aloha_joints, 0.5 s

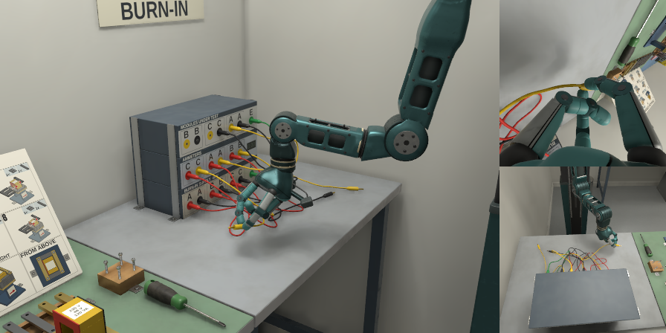R joints -24 4 96 2 -98 -42, 419 228 924, 27 62 -73, 30 67 68, 19, tips 0 30 106, 11 6 150, -10 6 150. Torso joints 836. Base. Camera -196 1079 1441, 55 -77 -34, -82 -58 -1
[-0.417, 0.071, 1.674, 0.038, -1.709, -0.733, 0.13, 0.000, 0.030, 0.106, 0.011, 0.006, 0.150, -0.010, 0.006, 0.150, 0.836, 0.000, 0.000, 0.000]

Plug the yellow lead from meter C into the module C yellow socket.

[-0.413, 0.080, 1.657, 0.039, -1.704, -0.737, 0.13, 0.000, 0.030, 0.106, -0.010, -0.006, 0.134, 0.011, -0.006, 0.134, 0.836, -0.064, 0.000, 0.000]
